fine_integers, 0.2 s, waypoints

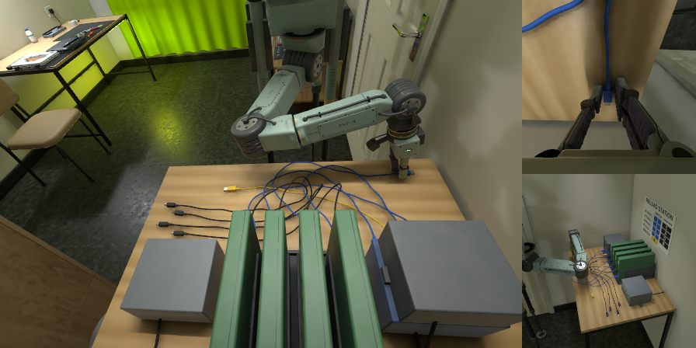R 582 229 23, 2 26 -97, -100 9 0, 21. Camera 1054 -142 592, -67 -5 -74, 5 99 -11
58225,22912,2315,-19807,21668,2637,2099

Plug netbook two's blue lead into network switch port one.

58230,22928,2215,-19809,21659,2624,0
